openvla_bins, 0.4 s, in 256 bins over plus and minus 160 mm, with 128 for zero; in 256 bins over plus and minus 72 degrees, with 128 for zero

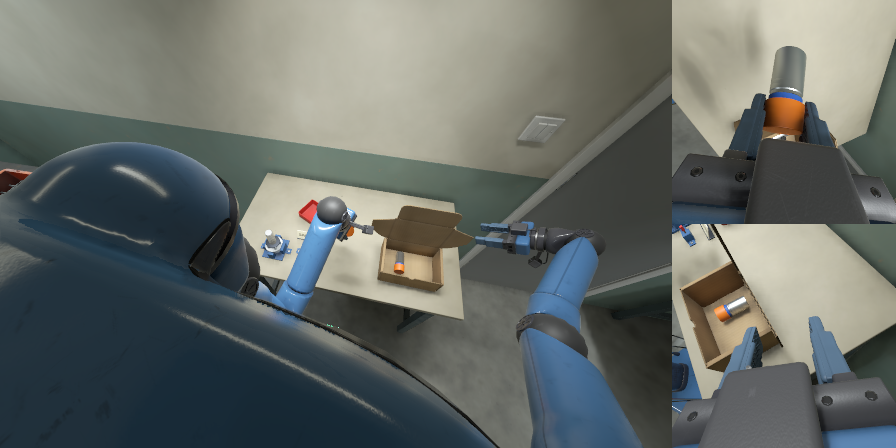R 483 33 737, -67 -8 74, 57 -68 45, 50. L 39 23 771, 22 24 95, 51 -85 10, 38. Base. Camera 849, 0 -55 -84

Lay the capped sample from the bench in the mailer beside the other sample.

128 128 128 128 128 128 137 209 171 119 140 132 173 76 128 128 128
